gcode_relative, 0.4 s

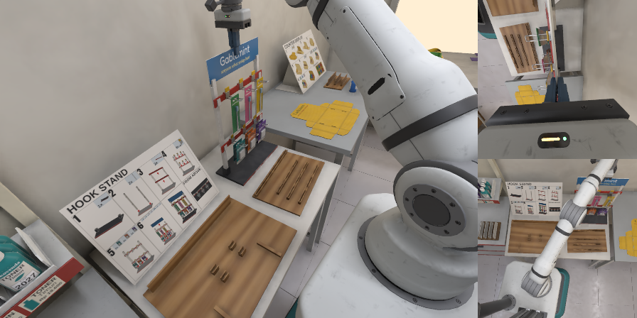R 710 -273 1200, 0 0 -100, 99 14 0, 2. Base. Camera 125 319 1415, 56 -53 -64, -73 -68 -8

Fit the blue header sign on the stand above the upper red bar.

G91 G1 X0.1 Y-0.2 Z-5.2 A0.0 B0.0 C0.0 S2.9
